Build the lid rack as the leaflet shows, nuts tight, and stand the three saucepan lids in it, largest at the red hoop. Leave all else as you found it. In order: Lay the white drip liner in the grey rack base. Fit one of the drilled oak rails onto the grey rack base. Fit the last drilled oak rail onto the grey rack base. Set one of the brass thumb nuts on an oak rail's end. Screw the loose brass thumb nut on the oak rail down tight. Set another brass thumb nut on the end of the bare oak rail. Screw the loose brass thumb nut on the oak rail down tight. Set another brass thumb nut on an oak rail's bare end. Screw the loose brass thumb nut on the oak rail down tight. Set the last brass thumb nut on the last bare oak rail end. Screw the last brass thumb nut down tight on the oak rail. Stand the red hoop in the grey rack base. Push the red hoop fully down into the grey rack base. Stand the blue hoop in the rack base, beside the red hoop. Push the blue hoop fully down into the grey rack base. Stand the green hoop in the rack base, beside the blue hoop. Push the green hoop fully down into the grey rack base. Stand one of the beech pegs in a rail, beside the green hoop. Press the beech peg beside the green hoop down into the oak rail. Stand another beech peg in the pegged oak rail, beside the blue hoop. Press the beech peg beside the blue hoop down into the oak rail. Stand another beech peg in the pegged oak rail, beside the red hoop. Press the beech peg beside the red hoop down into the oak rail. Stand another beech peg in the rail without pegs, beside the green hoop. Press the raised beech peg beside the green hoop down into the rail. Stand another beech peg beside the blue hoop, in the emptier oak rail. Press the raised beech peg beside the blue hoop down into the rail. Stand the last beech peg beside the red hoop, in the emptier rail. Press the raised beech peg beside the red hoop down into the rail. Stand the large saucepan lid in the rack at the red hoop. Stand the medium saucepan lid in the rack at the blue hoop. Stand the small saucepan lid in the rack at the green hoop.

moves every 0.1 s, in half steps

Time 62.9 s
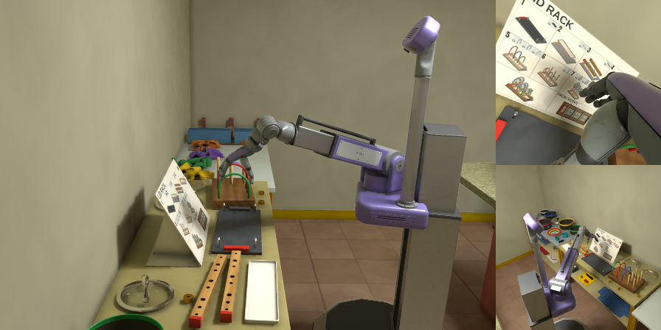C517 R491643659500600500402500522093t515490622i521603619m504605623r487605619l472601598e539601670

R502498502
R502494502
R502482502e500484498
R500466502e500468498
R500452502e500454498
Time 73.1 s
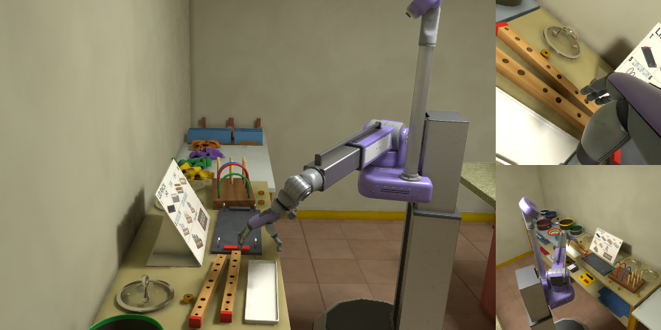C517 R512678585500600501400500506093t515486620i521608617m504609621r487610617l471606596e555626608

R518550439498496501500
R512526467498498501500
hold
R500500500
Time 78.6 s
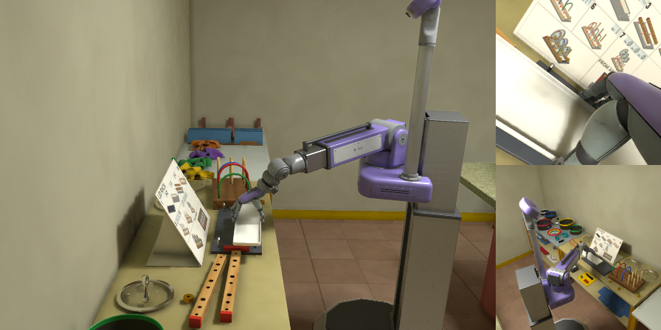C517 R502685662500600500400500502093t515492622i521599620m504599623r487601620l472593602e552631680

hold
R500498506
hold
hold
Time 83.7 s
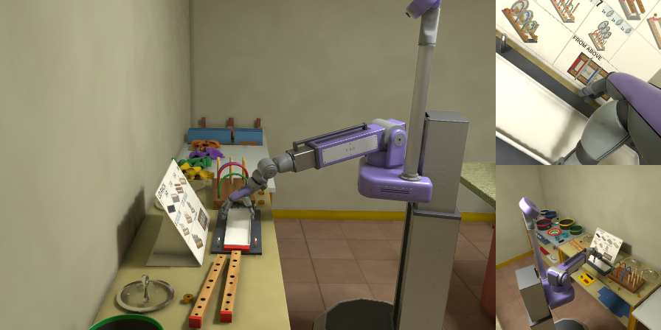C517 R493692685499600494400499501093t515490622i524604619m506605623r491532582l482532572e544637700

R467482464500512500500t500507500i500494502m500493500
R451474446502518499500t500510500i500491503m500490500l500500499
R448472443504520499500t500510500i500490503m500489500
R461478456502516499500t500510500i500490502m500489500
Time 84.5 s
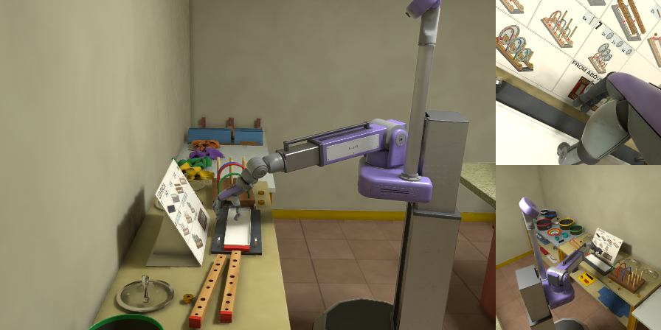C517 R482686673499600496401499515053t515512622i524580623m506580623r491532579l482532570e533633685

R503498501t500505500i500500499m500496500
Rt500504500i500499500
Rt500498499i500497500m500496499l501500500
Ri500498500m500500499
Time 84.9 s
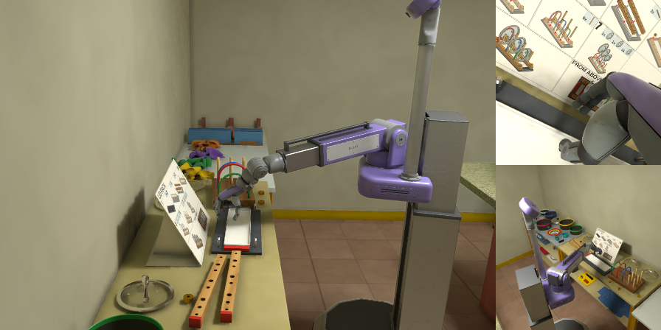C517 R482686673499600496401499515047t515515622i524577623m506577623r491532579l482532570e534633685

R503498501t500501500
Rt500503500i500499500m500499500
Rt501509499i500496500m500495500r500499496l501500498
Rt500499500i500501500m500500501r500500499l500500501
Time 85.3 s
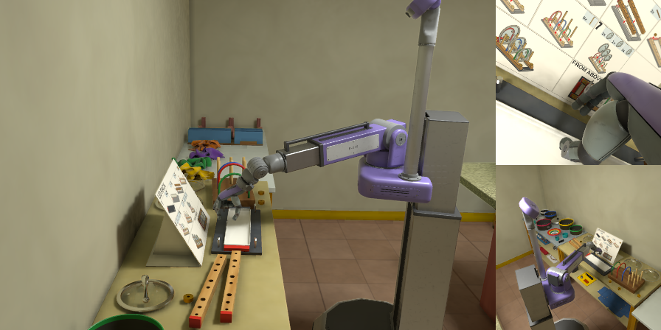C517 R482686673499600496401499515041t515519622i524575623m506575622r491531577l482532569e534633685

Rt500499500i500501500
Ri500503500r500500501 B500501501
B503508509
B508522524
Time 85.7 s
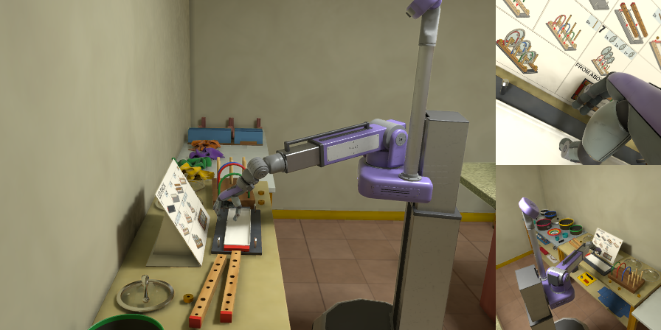C517 R483686669499600496401499513046t515517622i524578623m506577623r491532579l482532570e534633683

B512537540
B515548551
B516554556
B516552555
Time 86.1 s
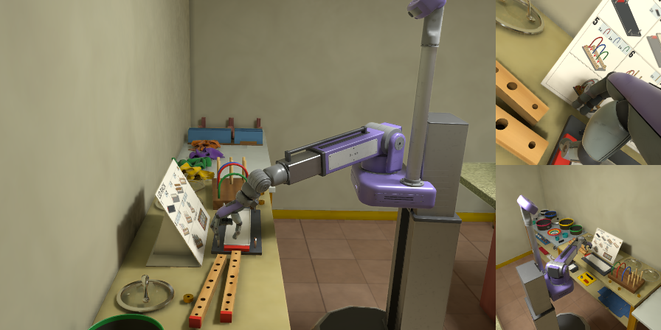C517 R483686631499600496400499500046t515517622i524578623m506577623r491531579l482532570e533633650

B514544548
B510531535
B505516518
hold
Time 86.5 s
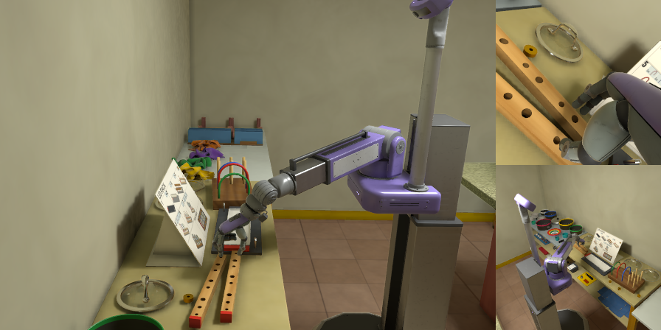C517 R488687600500600496401499490046t515517622i524578623m506577623r491531579l482532570e535633625

hold
hold
hold
hold
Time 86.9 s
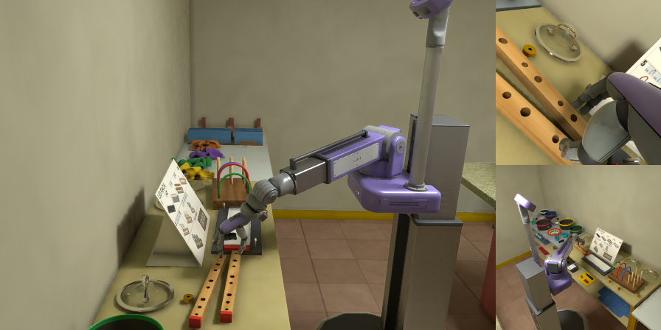C517 R488686600500600496401499490046t515517622i524578623m506577623r491531579l482532570e535633625

hold
hold
R484494473500508500500
R466492442502518500500
R448488407504526500500
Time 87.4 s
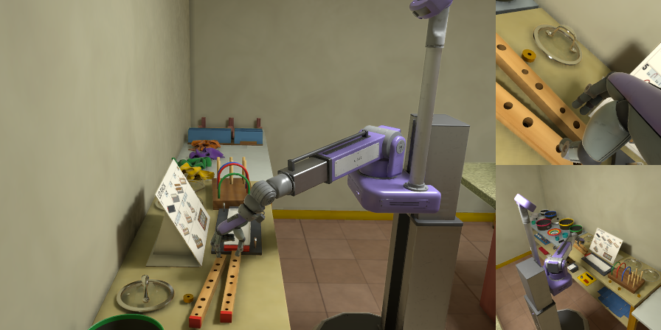C517 R485686595500600497400499495046t515517622i524578623m506577623r491531579l482532570e532633618

R439488394506530500500
R446486403504528500500
R457488427502522500500
R480492463500512500500
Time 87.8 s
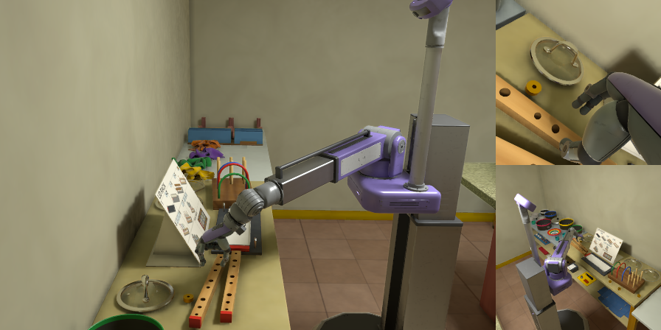C517 R474684577500600500401500514046t515517622i524578623m506577623r491531579l482532570e520631594

R493496486
hold
hold
R502498502500500500500
R502502502
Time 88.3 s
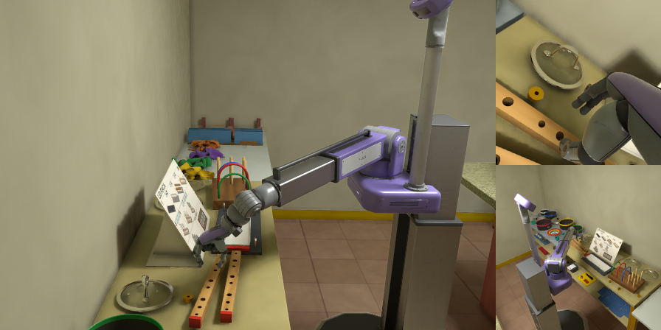C517 R473684575500600500401500516046t515517622i524578623m506577623r491531579l482532570e519631592

R502522502
R502546502
R502564500
R500566500500498500500
